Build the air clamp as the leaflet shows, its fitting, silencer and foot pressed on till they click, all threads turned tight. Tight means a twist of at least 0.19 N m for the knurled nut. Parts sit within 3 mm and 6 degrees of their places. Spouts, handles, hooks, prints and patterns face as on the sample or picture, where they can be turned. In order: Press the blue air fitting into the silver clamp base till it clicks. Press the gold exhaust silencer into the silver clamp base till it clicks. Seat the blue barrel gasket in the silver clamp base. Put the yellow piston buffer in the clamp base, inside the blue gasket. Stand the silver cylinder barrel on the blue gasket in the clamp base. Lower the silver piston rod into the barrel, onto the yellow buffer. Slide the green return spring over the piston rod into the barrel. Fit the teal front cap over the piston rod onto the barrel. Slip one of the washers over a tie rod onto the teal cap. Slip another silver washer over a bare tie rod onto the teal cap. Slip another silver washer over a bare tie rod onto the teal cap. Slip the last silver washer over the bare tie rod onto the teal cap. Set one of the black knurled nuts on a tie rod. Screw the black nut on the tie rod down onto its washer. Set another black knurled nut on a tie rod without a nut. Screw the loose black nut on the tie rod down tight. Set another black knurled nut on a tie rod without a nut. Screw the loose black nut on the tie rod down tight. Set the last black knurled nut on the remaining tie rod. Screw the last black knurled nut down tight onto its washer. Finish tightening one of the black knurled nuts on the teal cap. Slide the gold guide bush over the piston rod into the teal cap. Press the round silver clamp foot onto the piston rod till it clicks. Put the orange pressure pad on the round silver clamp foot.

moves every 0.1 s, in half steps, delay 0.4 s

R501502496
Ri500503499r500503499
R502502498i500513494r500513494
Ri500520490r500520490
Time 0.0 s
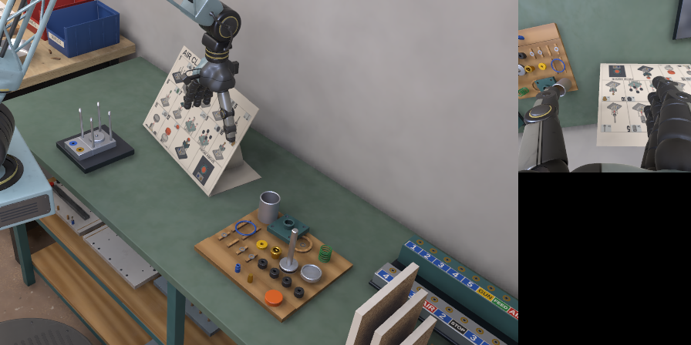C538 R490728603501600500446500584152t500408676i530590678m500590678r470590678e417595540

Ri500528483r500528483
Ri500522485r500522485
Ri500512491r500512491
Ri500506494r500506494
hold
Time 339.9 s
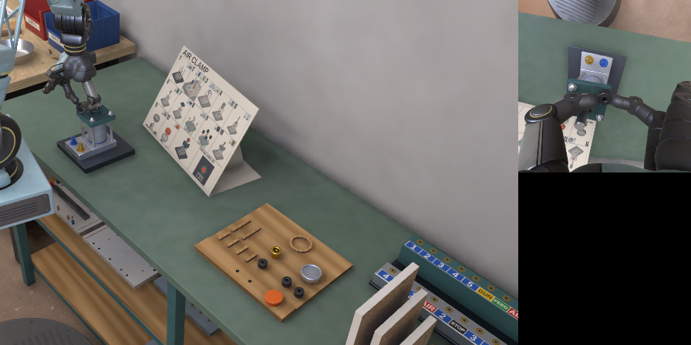C538 R390755645500600499422501563021t500476658i530621660m500521660r470624657e389592570

R504502499500590500500i500501499r500494505
R505502497500600500500m500494498
R505500497500602500500i500501499m500494498r500496504
R505500497500600500500t500503499i500501499m500493498r500496504
R503502496500600500500t500504498i500501499m500492497r500495504
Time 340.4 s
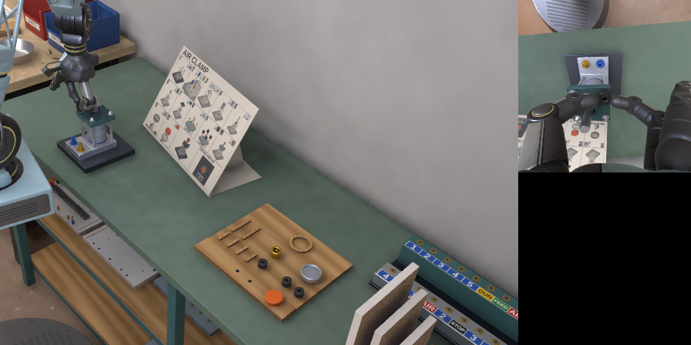C538 R390755645500600499444500583017t500479658i530620661m500520660r470623658e387592570

R503502496500602500500i500501499m500492497r500498501
R503502496500602500500t500505497m500491496r500501499
R503502496500600500500t500506497i500502499m500490496r500498501
R503502496500582500500r500495503
R503502496500546502500t500507497i500501499m500489495
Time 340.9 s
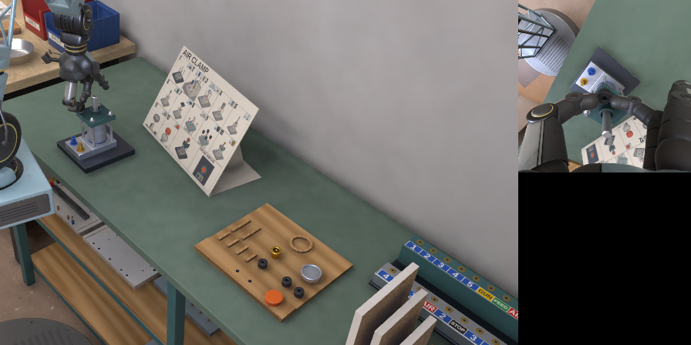C538 R390754645500600500529500596017t500479658i530616664m500519660r470617664e381592571

Rt500507496m500488494r500496503
R503502496500500500500t500508496i500497502m500487494r500497502
Ri500496503m500486494r500497502
Rt500509495i500496503m500486493r500497502
Rt500507496i500497502m500488494
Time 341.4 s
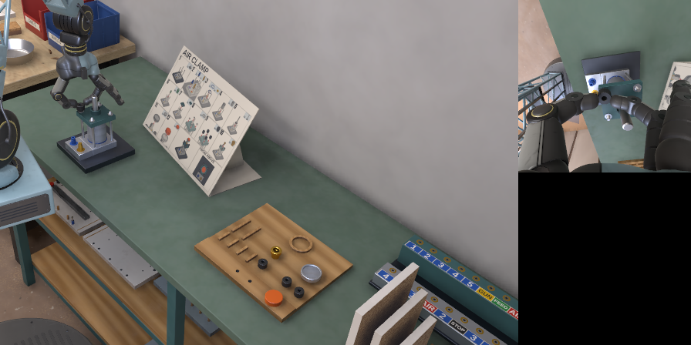C538 R390754645499600500586501551017t500479658i530616664m500519660r470612667e377592572

R503502496500496500500t500503499i500500499m500495498r500501500
R503502496500492500500t500499500i500503498m500501500r500502499
R503502496500470502500r500501499
R503502496500444502500t500498500i500502499
R502502498500420500500m500501500
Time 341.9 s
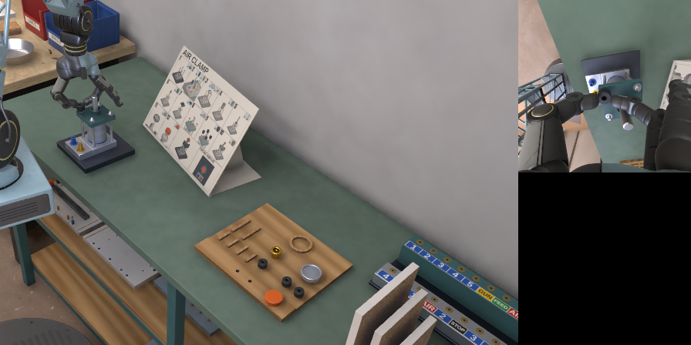C538 R390754645500600500586500551017t500479658i530612667m500519660r470608670e376592572

R502502498502408500500t500498500m500502500
R502502498502400500500
R504502499500400502500
R502502498500400500500i500503498r500505497
R502500498500400500500i500506495r500510493e514514531
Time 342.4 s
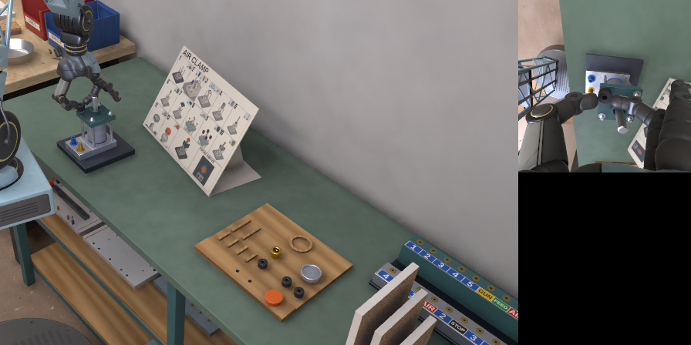C538 R390754645500600500563501578019t500477658i530614666m500520660r470609669e379592572

R502500498500398500500i500508494m500499500r500512491
R504500499500398502500i500507494r500510492
R505502497502400502500
R505502497502428502500i500502498r500504497
R503500496500466500500i500502498
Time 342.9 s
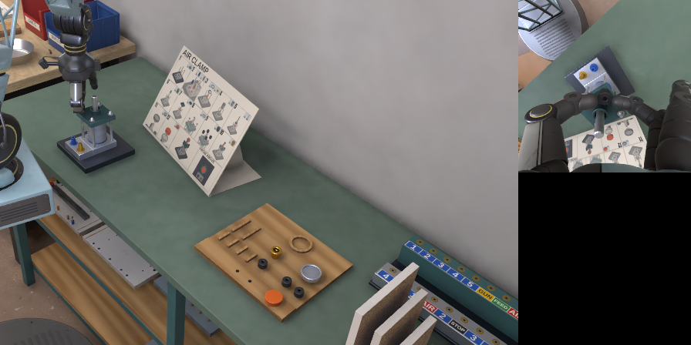C538 R390755645500600500480500598022t500476658i530617664m500522660r470613666e384592571

Rr500501499
Ri500503497
R502502498
Rt500502500i500503497m500497500
R503500496500504500500t500505500m500495500
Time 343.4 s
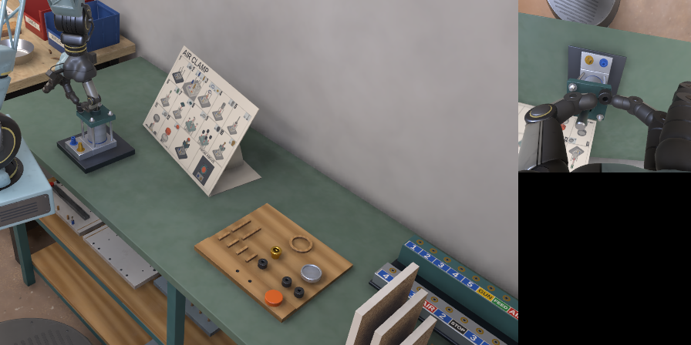C538 R390755645500600500422500563022t500476658i530622659m500521660r470625657e389592570

R502500498500512500500m500499500
R503500496500536502500t500501500m500499499
R503502496500562502500t500501499i500502498m500494497r500502498
R502502498500584500500i500500499r500501499
R502502498500596500500r500500499
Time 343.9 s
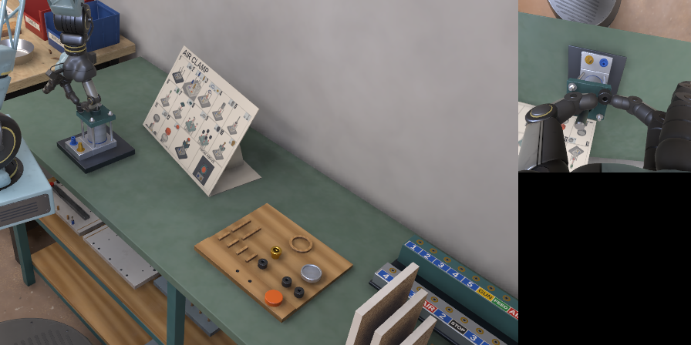C538 R390755645500600499423501563019t500478658i530621660m500520661r470621660e389592570

R505502497500602500500t500502498i500501499r500501499
R505502497500602500500t500503498i500502498m500493497r500501499
R505502497500600500500t500504498i500502498m500492497r500502498
R505502497500600500500i500502499m500491496r500502499
R505502495500600500500t500505498r500502499
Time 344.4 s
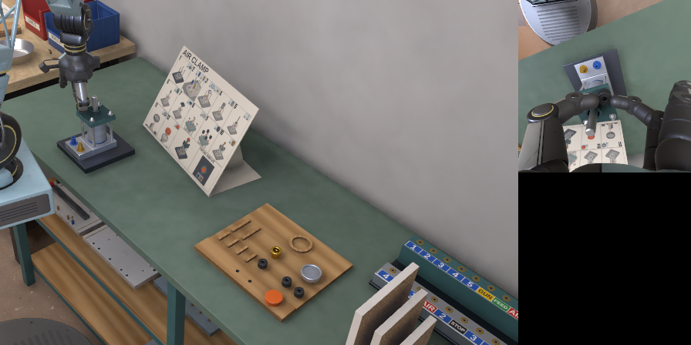C538 R390755645500600499469501595017t500479658i530618663m500519660r470619662e385592571

R505502495500602500500t500505497i500502498m500490495
R503502495500594500500t500506497m500489495r500499500
R503502495500560500500i500497502
R503500495500524500500t500507496i500495504m500488494
Ri500494504m500487494r500502498
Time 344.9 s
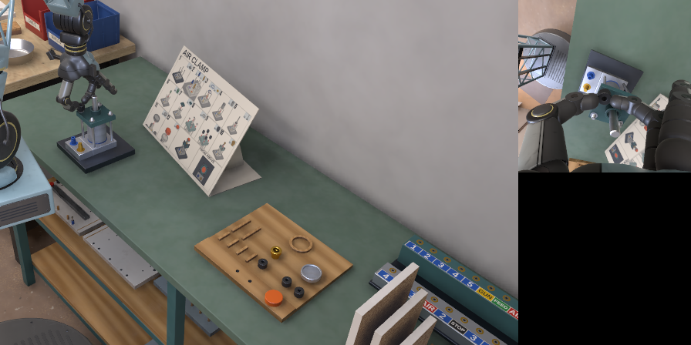C538 R390755645500600500554500584017t500479658i530617664m500519660r470617664e379592572

Rt500508496m500486493
hold
R503502495t500504498i500501500m500492497r500503498
R503502496500496502500t500500499i500502499m500499500r500501499
R503502496500480502500t500499500m500501500
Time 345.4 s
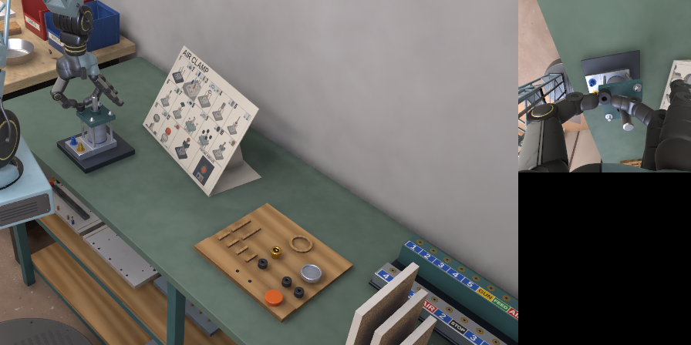C538 R390755645500600500586500551017t500479658i530613667m500519660r470611668e376592573

R503502496500454500500i500500499
R503502496500428500500t500498500i500505496m500502500
R502502498500410500500i500505497m500502500
R502502498502402502500i500507495
R502502498502400502500
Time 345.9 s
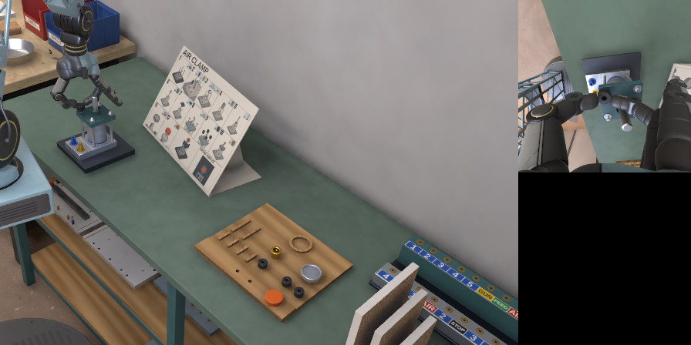C538 R390755645499600500581501558017t500478658i530609669m500519660r470607671e377592573

R503502496500398500500i500505496r500508494
R504502499500398500500i500507494r500514490
R502500498500400500500i500507494e516514530
R504500499500400502500r500509493
R503500496500400502500i500504496r500506495
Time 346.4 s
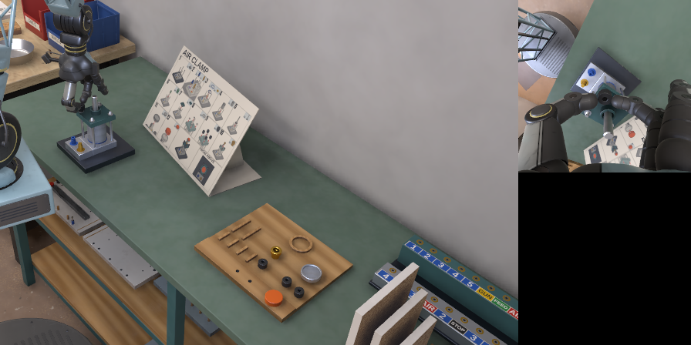C538 R390755645499600500514500599021t500477658i530614666m500521660r470605672e382592571

R505502497502414500500i500503497r500507494
R503502496502450500500i500503498r500507494
hold
hold
Rr500502498
